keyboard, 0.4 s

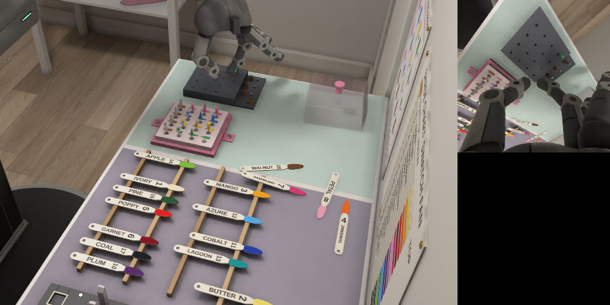R 7 653 971, 6 100 3, 88 -7 47, 12, tips 0 -19 176, 30 125 157, 0 16 178, -30 118 162. Base. Camera 739, 2 68 73, 100 -3 0

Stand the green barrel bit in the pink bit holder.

> d26 f9 w63 x1
